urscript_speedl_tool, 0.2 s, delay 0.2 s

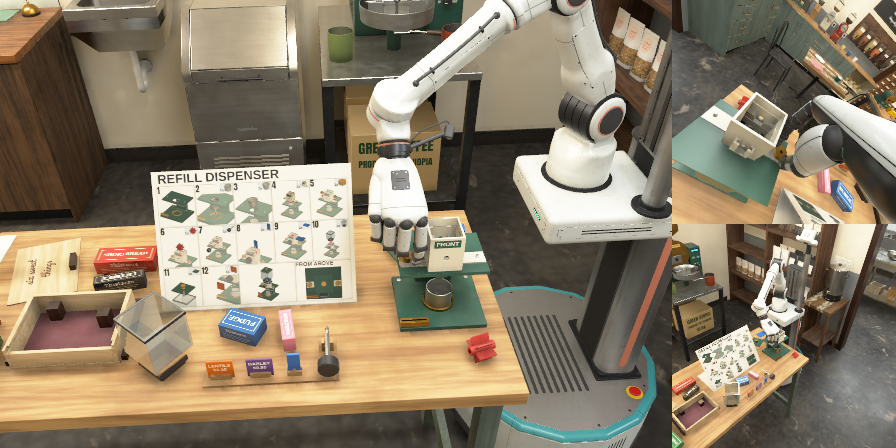R 120 787 934, 0 100 0, 5 0 -100, 0, tips 6 50 177, 36 80 179, 9 63 99, -14 58 88, -31 58 80. Base. Camera 940, -2 61 80, 100 3 0

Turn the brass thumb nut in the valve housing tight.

speedl(in_tool([0.000, 0.000, 0.000, 0.00, 0.00, 0.00]), a=5)
rq_move(255)
set_thumb([0.019, -0.003, -0.001])
set_index([-0.018, 0.003, -0.001])
set_middle([0.000, 0.000, 0.000])
set_ring([0.000, 0.000, 0.000])
set_little([0.000, 0.000, 0.000])
set_base([0.000, 0.000, 0.00])
